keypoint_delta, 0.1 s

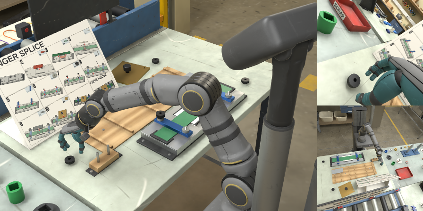R -284 911 1059, 0 100 0, -91 0 40, 40, tips 13 13 105, 20 66 105, 5 66 105. Base. Camera 953, -1 58 81, 100 2 0

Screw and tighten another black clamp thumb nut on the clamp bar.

R497505496503501499495501504t500500500i500500500m500500500 B500500500
